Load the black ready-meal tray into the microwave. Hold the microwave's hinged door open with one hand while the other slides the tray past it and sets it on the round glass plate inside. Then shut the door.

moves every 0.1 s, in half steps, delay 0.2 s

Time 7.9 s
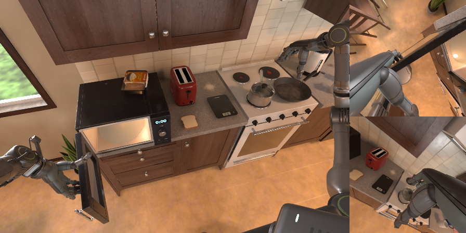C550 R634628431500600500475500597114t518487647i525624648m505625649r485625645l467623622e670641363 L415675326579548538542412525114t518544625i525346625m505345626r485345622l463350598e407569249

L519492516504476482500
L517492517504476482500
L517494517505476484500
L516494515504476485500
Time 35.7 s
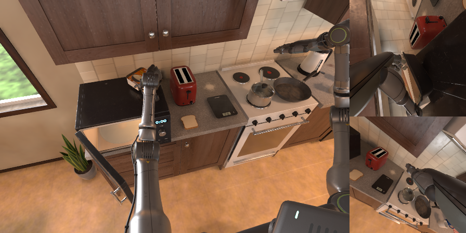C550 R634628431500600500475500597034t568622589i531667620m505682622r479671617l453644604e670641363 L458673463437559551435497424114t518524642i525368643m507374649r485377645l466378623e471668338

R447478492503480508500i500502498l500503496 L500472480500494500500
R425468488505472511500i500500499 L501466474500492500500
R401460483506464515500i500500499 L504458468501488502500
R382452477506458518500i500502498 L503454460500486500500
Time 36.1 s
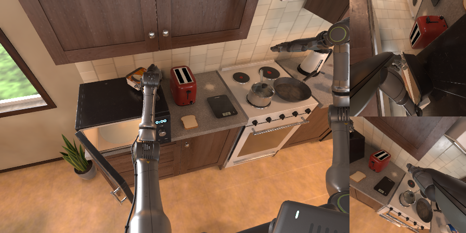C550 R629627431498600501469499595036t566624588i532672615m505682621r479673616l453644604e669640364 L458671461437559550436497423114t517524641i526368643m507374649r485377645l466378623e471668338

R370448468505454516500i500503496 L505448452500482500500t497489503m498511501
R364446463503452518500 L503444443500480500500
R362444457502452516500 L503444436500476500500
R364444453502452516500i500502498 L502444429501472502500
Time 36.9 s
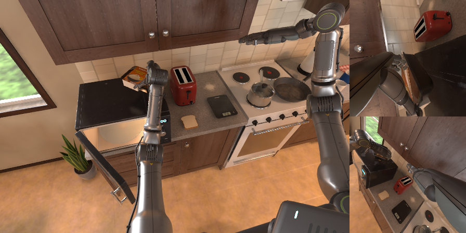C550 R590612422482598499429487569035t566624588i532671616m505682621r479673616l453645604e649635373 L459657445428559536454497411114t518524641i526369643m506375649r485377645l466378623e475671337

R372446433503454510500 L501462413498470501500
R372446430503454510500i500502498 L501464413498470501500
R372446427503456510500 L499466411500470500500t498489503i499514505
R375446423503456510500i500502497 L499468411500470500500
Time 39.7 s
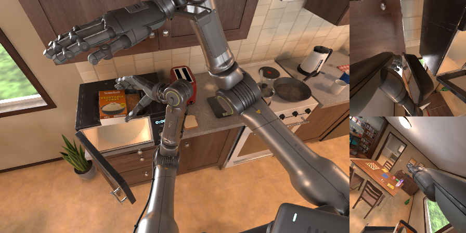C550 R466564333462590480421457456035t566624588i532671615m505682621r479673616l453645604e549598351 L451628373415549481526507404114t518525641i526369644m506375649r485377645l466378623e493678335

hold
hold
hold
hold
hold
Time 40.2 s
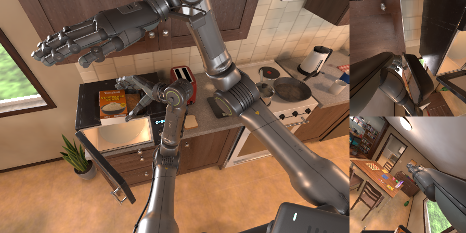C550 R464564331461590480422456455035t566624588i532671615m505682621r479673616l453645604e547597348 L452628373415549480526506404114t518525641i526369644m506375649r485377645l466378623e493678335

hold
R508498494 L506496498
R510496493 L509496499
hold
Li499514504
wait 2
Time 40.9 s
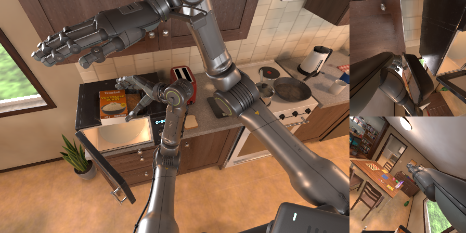C550 R464564331461590480422456455035t566624588i532671615m505682621r479673616l453645604e547597349 L452628373415549480526506404114t518525641i526369644m506375649r485377645l466378623e493678335

hold
R505500496
R505504496 L505500496
R505510496e501514502 L505508496e497512500
R505520496e501522502 L505518496e496522501
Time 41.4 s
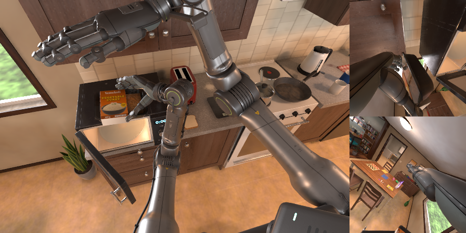C550 R465563331461590480422456455035t566624588i532671615m505682621r479673616l453645604e547597349 L452628373415549481526506404114t518525641i525370644m506375649r485377645l466378623e493678335

R505528496e503530500 L503526498e496530501
R503536498e503538500 L503534498e494538502
R503544498e501546502 L503542498e496546501
R505554496e501556502 L503552498e497556500
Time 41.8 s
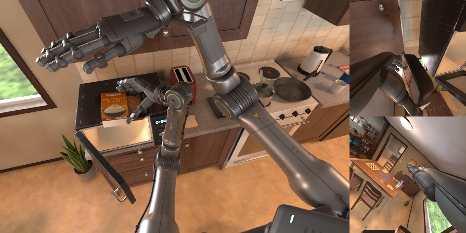C550 R465567331461590480422456455035t566624588i532671615m505682621r479673616l453645604e547600349 L452632373415549481526506404114t518525641i525370644m506375649r485377645l466378623e494681335

R505562496e501566504 L505560496e499562498
R505570496e499574506 L505568496e501570494
R505568496e499572506 L505566496e501568494
R505562496e501566504 L503560498e499562498
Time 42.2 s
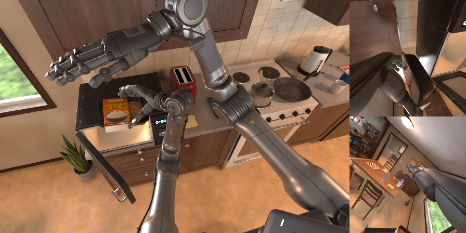C550 R465576331461590480422456455035t566624588i532671615m505682621r479673616l453645604e547608349 L452641373415549480526506404114t518525641i525370644m506375649r485377645l466378623e493689335

R505556496e501560502 L503554498e497558500
R505554496e501558502 L503552498e496556501
R505552496e501554502 L503550498e496554501
R505550496e503552500 L503548498e496552501
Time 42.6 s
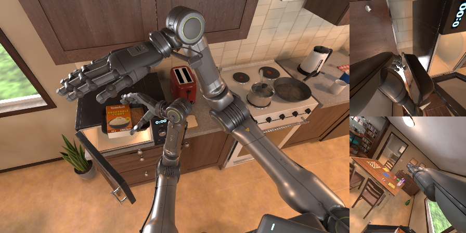C550 R465586331461590480422456455035t566624588i532671615m505682621r479673616l453645604e547619349 L452651373415549481526506404114t518525641i525370644m506375649r485377645l466378623e494699334

R503552498e501556502 L504550499e496554501
R503552498e501556502 L506550498e497554502
R503556498e501560502 L505554496e498556501
R505556496e501558502 L505552496e496556501
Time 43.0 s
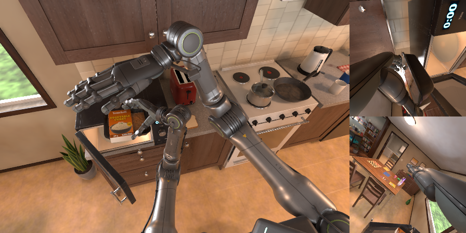C550 R465594331461590480422456455035t566624588i532671615m505682621r479673616l453645604e547627349 L452659373415549480526506404114t518525641i525370644m506375649r485377645l466378623e494707334

R505554496e501558502 L503552498e496556501
R505554496e501556502 L503550498e496554501
R505552496e501556502 L503550498e496554501
R505554496e501556502 L503550498e496554501
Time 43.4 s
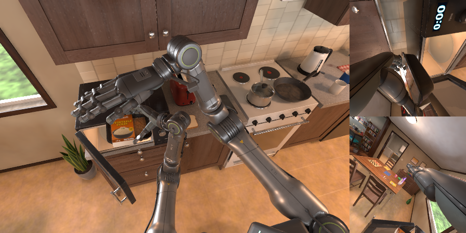C550 R465603331461590480422456455035t566624588i532671615m505682621r479673616l453645604e547636349 L452668373415549481526506404114t518525641i525370644m506375649r485377645l466378623e494716334

R505554496e501556502 L503552498e496556501
R503554498e501556502 L503552498e496556501
R503554498e501556502 L503552498e496556501
R503556498e501560502 L505554496e497558500
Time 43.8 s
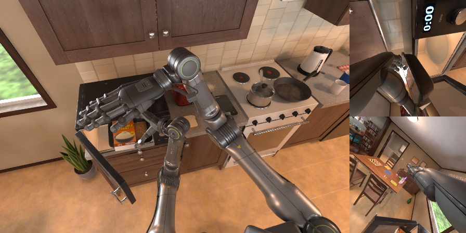C550 R465612331461590480422456455035t566624588i532671615m505682621r479673616l453645604e547645349 L452677373415549481526506404114t518525641i525370644m506375649r485377645l466378623e494725334

R505556496e501560502 L505554496e498558501
R505558496e501562502 L505556496e497560500
R505556496e501560502 L503554498e496558501
R503554498e501558502 L503552498e496556501
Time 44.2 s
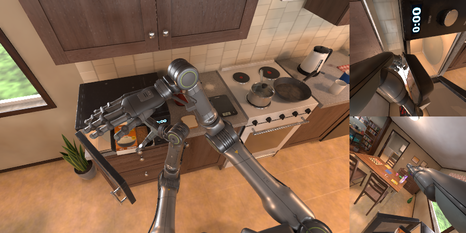C550 R465621331461590480422456455035t566624588i532671615m505682621r479673616l453645604e547654349 L452686373415549480526506404114t518525641i525370644m506375649r485377645l466378623e494734334

R503552498e501556502 L503550498e496554501
R503554498e501558502 L503552498e497556500
R505554496e501556502 L504552499e497556500
R505556496e501558502 L504552499e497556500
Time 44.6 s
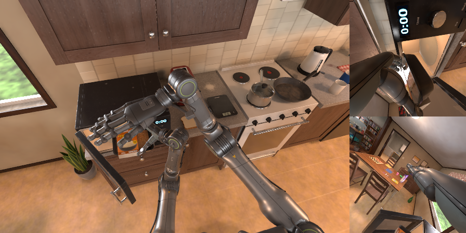C550 R465629331461590480422456455035t566624588i532671615m505682621r479673616l453645604e547662349 L452694373415549481526506404114t518525641i525370644m506375649r485377645l466378623e494743334

R503556498e501558502 L504552499e497556500
R503554498e501558502 L503552498e497556500
R503554498e501556502 L503552498e497556500
R503552498e501554502 L503550498e496554501
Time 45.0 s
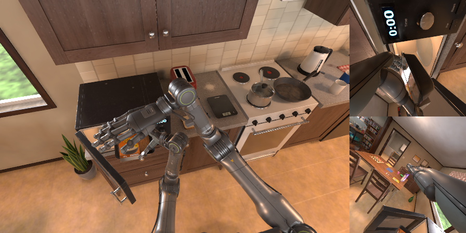C550 R465638331461590480422456455035t566624588i532671615m505682621r479673616l453645604e547671349 L452703373415549480526506404114t518525641i525370644m506375649r485377645l466378623e494751334

R503552498e501556502 L503550498e496556501
R505552496e501556502 L503550498e496554501
R505554496e501558502 L503552498e497556500
R505556496e501558502 L503552498e497558500
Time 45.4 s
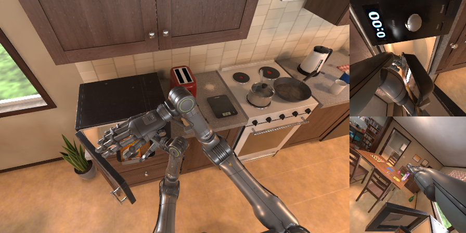C550 R465647331461590480422456455035t566624588i532671615m505682621r479673616l453645604e547680349 L452712373415549481526506404114t518525641i525370644m506375649r485377645l466378623e494760334

R503556498e501560502 L503554498e497558500
R503554498e500556500 L503552498e497556502
R503548498e502550499 L503546498e494550505
R503540498e503540498 L503538498e492542506
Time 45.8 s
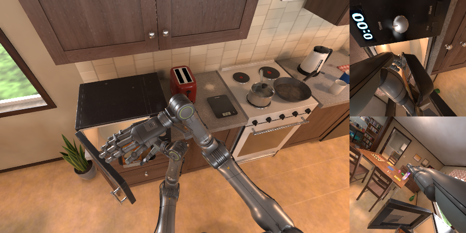C550 R465656331461590480422456455035t566624588i532671615m505682621r479673616l453645604e547689349 L452720373415549481526506404114t518525641i525370644m506375649r485377645l466378623e494769334

R503530498e503532498 L503528498e494534505
R503520498 L503518498e497526502
R505512496 L503510498
hold
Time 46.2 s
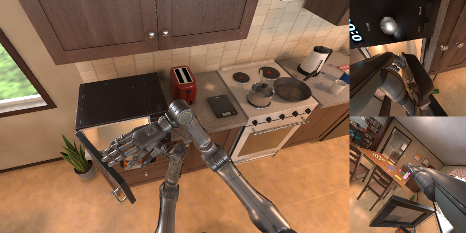C550 R465662331461590480422456455035t566624588i532671615m505682621r479673616l453645604e547695349 L452727373415549480526506404114t518525641i525370644m506375649r485377645l466378623e493776335

hold
hold
hold
hold
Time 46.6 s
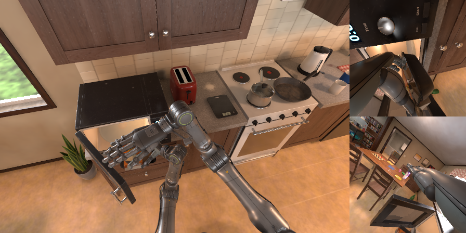C550 R465663331461590480422456455035t566624588i532671615m505682621r479673616l453645604e548697349 L452728373415549481526506404114t518525641i525370644m506375649r485377645l466378623e493777335

R503504498e500506500 L503502498e498506501
R503514498e500518500 L503512498e498516501
R503530498e500532500 L503528498e498532501
R503546498e501550502 L503544498e499548498
R503562498e500566503 L503560498e502562496
R503568498e498574504 L503566498e502570496
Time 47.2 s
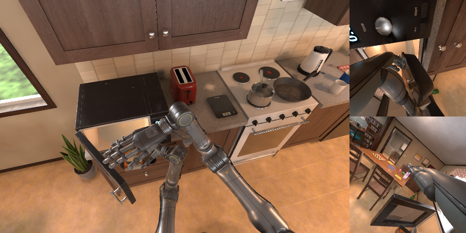C550 R465665330461590480422456455035t566624588i532671615m505682621r479673616l453645604e547699349 L452730373415549481526506404114t518525641i525370644m506375649r485377645l466378623e493779335

R503568498e498574504 L503566498e502570496
R503564498e500568503 L503560498e500564497
R503560498e500564503 L503556498e499560498
R502556496e501560502 L503554498e497558500
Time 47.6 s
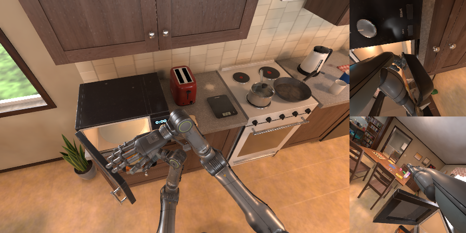C550 R465675331461590480422456455035t566624588i532671615m505682621r479673616l453645604e547709349 L452740373415549481526506404114t518525641i525370644m506375649r485377645l466378623e494790334

R503554498e500558500 L503554500e496558501
R503556498e500558500 L503554500e496558501
R503556498e501560502 L502554499e497558500
R503554498e501558502 L503552498e497556500
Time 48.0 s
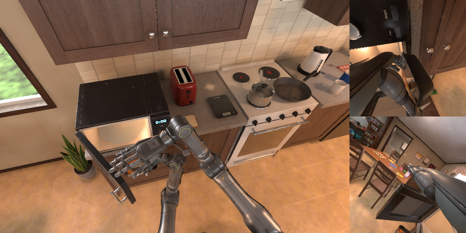C550 R465685330461590480422456455035t566624588i532671615m505682621r479673616l453645604e547719349 L452750373415549481526506404114t518525641i525370644m506375649r485377645l466378623e494799334

R503552498e501556502 L503550498e498554501
R503546498e502550499 L503544498e495550504
R503534498e503536498 L503532498e493538508
hold
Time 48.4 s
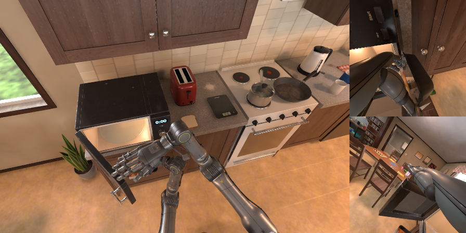C550 R465694331461590480422456455035t566624588i532671615m505682621r479673616l453645604e547728349 L452759373415549481526506404114t518525641i525370644m506375649r485377645l466378623e494808334

hold
hold
R503500498
hold
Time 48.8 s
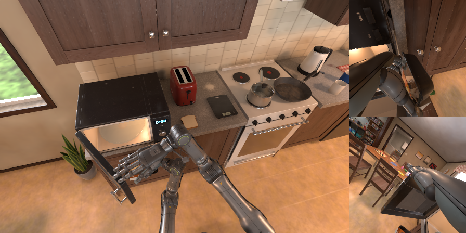C550 R465698331461590480422456455035t566624588i532671615m505682621r479673616l453645604e548732349 L452763373415549480526506404114t518525641i525370644m506375649r485377645l466378623e493812335

hold
hold
E499496
Li501512504m499511501 E493477
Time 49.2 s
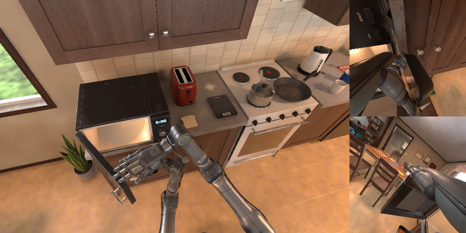C550 R465698331461590480422456455035t566624588i532671615m505682621r479673616l453645604e548732349 L452763373415549480526506404114t518525641i525370644m506375649r485377645l466378623e493812335

E484445
E474411
E468388
E466383
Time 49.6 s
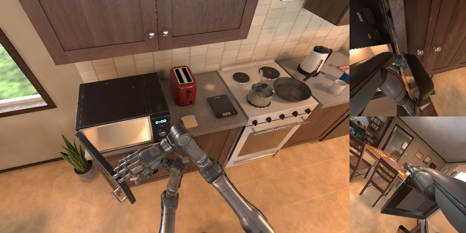C550 R465698331461590480422456455035t566624588i532671615m505682621r479673616l453645604e548732349 L452763373415549481526506404114t518525641i526370644m506375649r485377645l466378623e493812335

E470397
E479428
hold
hold
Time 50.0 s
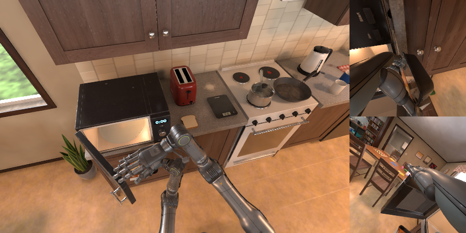C550 R465698331461590480422456455035t566624588i532671615m505682621r479673616l453645604e548732349 L452763373415549481526506404114t518525641i526370644m506375649r485377645l466378623e493812335

hold
hold
hold
hold
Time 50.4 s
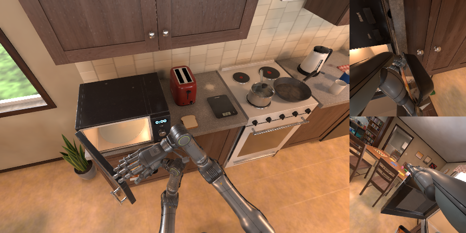C550 R465698331461590480422456455035t566624588i532671615m505682621r479673616l453645604e548732349 L452763373415549480526506404114t518525641i526370644m506375649r485377645l466378623e493812335

hold
R501502499
R503506500
R501510501
R500512503
R500514503
R501514501
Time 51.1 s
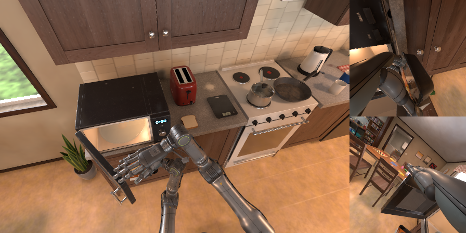C550 R465699331461590480422456455035t566624588i532671615m505682621r479673616l453645604e547733349 L452763373415549481526506404114t518525641i526370644m506375649r485377645l466378623e493812335

R501514501
R500514500 Lt497489502i499512504
R500514500
R501514499
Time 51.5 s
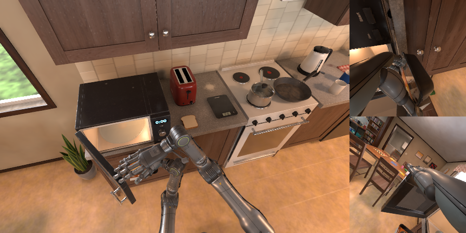C550 R464701332461590480422456455035t566624588i532671615m505682621r479673616l453645604e547735350 L452763373415549481526506404114t518525641i526370644m506375649r485377645l466378623e493812335

R503514500
R504514498
R504514498
R503514497
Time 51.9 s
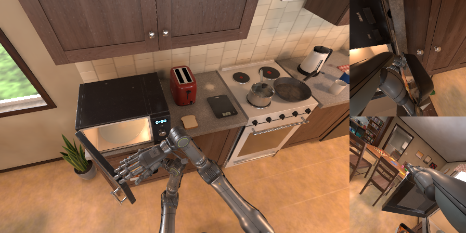C550 R464704332461590480422456455035t566624588i532671615m505682621r479673616l453645604e547738350 L452763373415549481526506404114t519524641i525370644m506375649r485377645l466378623e493812335

R503514497i500499501
R501516499i500498502m500498502r500499501
R501496499i500497504m500497503r500498502
Ri500496505r500497503
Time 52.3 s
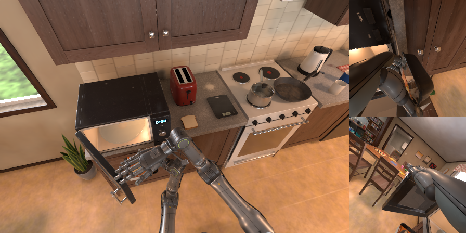C550 R464706332460589479423455455037t566624588i532673613m505684619r479674614l453645604e546740351 L452763373415549481526506404114t519524641i525370644m506375649r485377645l466378623e493812335

Rm500497504r500497504
Ri500496504m500497504r500498503
R504500498501500499500i500496504m500497504 Lt495490503
Rr500498502
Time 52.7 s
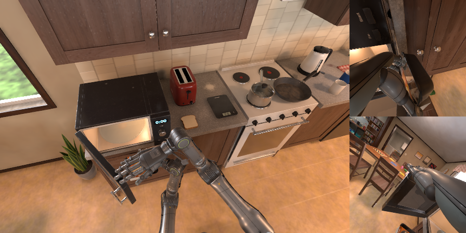C550 R464705332459589479423454455036t566624588i532672614m505683620r479673615l453645604e546740351 L452763373415549480526506404114t519524641i525370644m506375649r485377645l466378623e493813335

Rm501498503 L500494497
R501504499i500497504m501498503 L493488496501496501500
Rr500499501 L484478494504494504500
Rm501499502 L473466497505492507500
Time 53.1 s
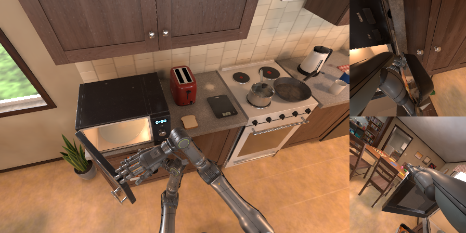C550 R464705332459589479423454456035t566624588i532670615m505682621r479672617l453645604e547740351 L452763373415549480526506404114t518525641i525370644m506375649r485377645l466378623e493812335

R501504499m501499501 L466454504505492507500
R501504499501500496500 L464440516503496508500
Rr500499501 L466432525
L467424532502502507500
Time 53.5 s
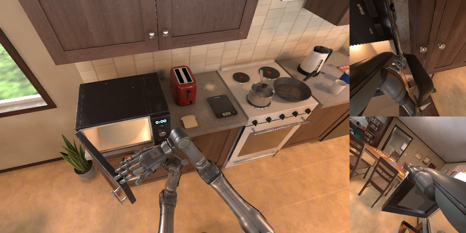C550 R464705332459589479423454456036t566624588i532671615m505683621r479672616l453645604e547741351 L449759373415547478529509405114t518525641i525370644m506375649r485377645l466378623e489810336

Ri500496504m500498502r500499501 L470422535502504507500
L473420538502508504500
L476420538502512504500
Rm500497503 L475422542499514501500
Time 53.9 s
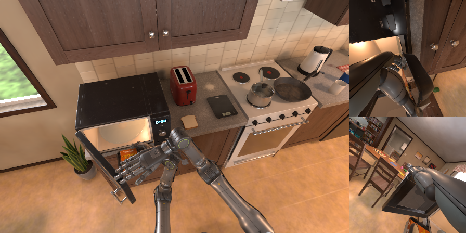C550 R464705332459589479423454456036t566624588i532671615m506683621r479672616l453645604e547741351 L443749378413545478529511405114t518525641i525370644m506375649r485377645l466378623e481800340

L472428548499514499500
L466440555495512493500
L457452558494510489500
L453464560492512485500
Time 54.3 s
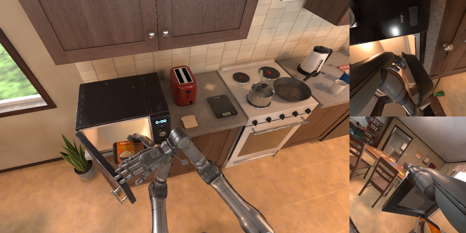C550 R464705332459589479423454456035t566624588i532671615m505683621r479672616l453645604e547741351 L439737385412544483523510403114t518525641i525370644m506375649r485377645l466378623e474788342

L453472557489516482500
Ri500496505 L461480551491520481500
L472484545491524481500
L482490543494526483500
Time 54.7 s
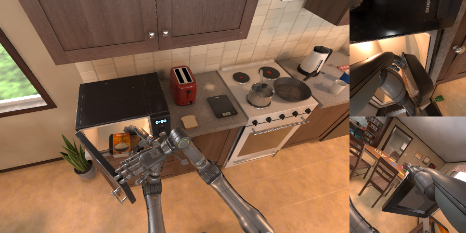C550 R464705332459589479423454456035t566624588i532671615m505683621r479672616l453645604e547741351 L432732394414550486519504402114t518525641i525370644m506375649r485377645l466378623e466776343

L489494547492528488500
Rm500497504 L492502556497530492500
L493508561497530494500
L490514561500528497500
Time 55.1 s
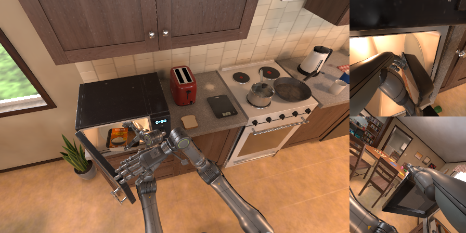C550 R464705332459589479423454456035t566624588i532671615m505683621r479672616l453645604e547741351 L428731402418557494507498400114t518525641i525370644m506375649r485377645l466378623e459767341

L488516554500524500500
L492518539501518501500
Ri500496504m499497503 L495518526501512501500
hold
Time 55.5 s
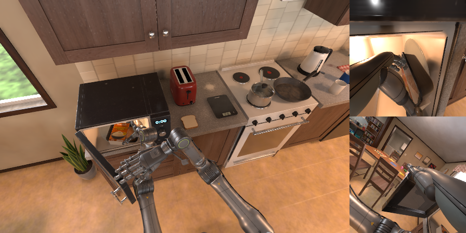C550 R464705332459589478423454456035t566624588i532671615m505683621r479672616l453645604e547741351 L426733412419559504492496400114t518525641i525370644m506375649r485377645l466378623e456766340

hold
Rr500500501
hold
hold
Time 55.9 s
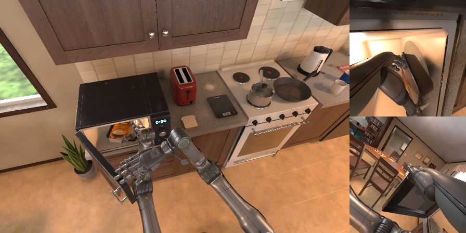C550 R464705332459589478423454456035t566624588i532671615m505683621r479672616l453645604e547741351 L425735416420559509487497401114t518525641i525370644m506375649r485377645l466378623e454767340

Ri500496505 L503496497
Rr499500500
L503500497
Rm500497504l499502497 L503504497
Ri500496504r500501498 L501508499
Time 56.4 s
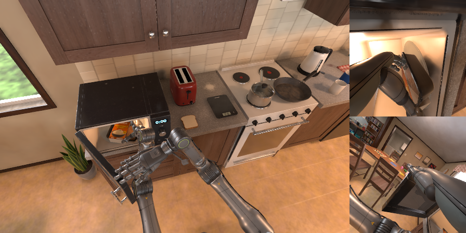C550 R464705332459589478423454456035t566624588i532671615m505683621r479673616l453645604e547741351 L425735416420559509487497401114t518525641i525370644m506375649r485377645l466378623e454768340

L503510500
Rm500498502r501500499 L503512500
Ri500495505m500496503r501499501 L504512498
L504512498t496489503i501511504
